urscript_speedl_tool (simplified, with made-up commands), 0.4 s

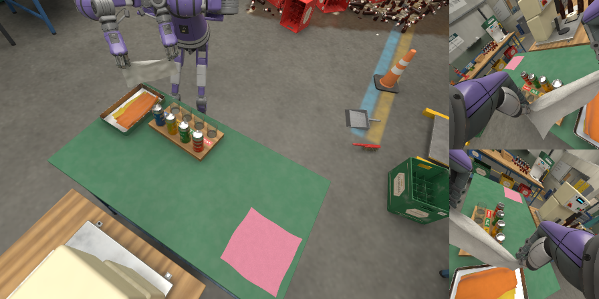R -385 717 869, -1 100 0, 40 0 -92, 0, tips 12 38 124, 24 44 124, 3 49 126, -12 47 121. L -208 717 938, 0 100 -1, -39 1 92, 0, tips 15 -40 125, 18 -53 126, 3 -48 125, -13 -46 122. Base. Camera 1035, 5 85 53, 100 -6 0

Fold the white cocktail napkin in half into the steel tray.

right: speedl(in_tool([0.000, 0.000, 0.000, 0.00, 0.00, 0.00]), a=5)
right: rq_move(255)
right: set_thumb([0.000, 0.000, 0.000])
right: set_index([0.000, 0.000, 0.000])
right: set_middle([0.000, 0.000, 0.000])
right: set_ring([0.000, 0.000, 0.000])
left: speedl(in_tool([0.000, 0.000, 0.000, 0.00, 0.00, 0.00]), a=5)
left: rq_move(255)
left: set_thumb([0.000, 0.000, 0.000])
left: set_index([0.000, 0.000, 0.000])
left: set_middle([0.000, 0.000, 0.000])
left: set_ring([0.000, 0.000, 0.000])
set_base([-0.006, -0.060, 0.085])
